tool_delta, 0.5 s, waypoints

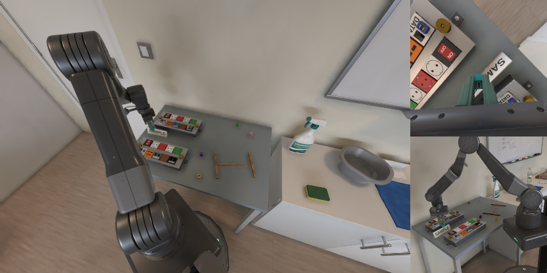R -319 645 616, 1 100 -4, -48 4 87, 13. Base. Head -43 50. Camera 737, 0 77 64, 100 0 0

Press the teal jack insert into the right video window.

R518366505507502442488 B500500500
